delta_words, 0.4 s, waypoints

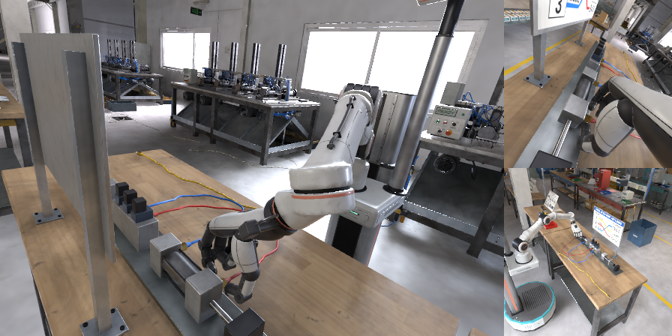R -17 401 412, -12 99 -10, -66 0 75, 20, tips 23 38 155, 24 96 157, 9 62 104, -14 57 91, -31 56 81. Base. Camera 445, 4 35 94, 99 -11 0

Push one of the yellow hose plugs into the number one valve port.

R right 13 up 46 away 21 ccw 5 tipright 1 close 1t500500500i501500499m500500501r500500502l500500504 B500500500
